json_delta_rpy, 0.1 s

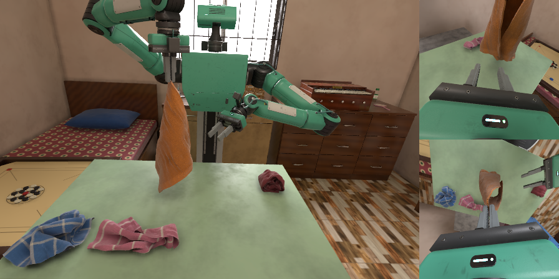R 593 -147 1208, 0 0 -100, -48 88 0, 4. L 511 6 988, 62 -65 -44, -74 -68 -3, 41. Base. Camera 1306 -35 1320, -92 2 -40, 0 100 4

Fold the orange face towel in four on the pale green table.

{"right": {"position": {"x": 1.8, "y": 0.0, "z": -0.6}, "rotation": {"roll": 0.0, "pitch": 0.0, "yaw": -2.7}, "grip": 0.00}, "left": {"position": {"x": -0.7, "y": -5.5, "z": -0.5}, "rotation": {"roll": -1.3, "pitch": -0.5, "yaw": 1.4}}}
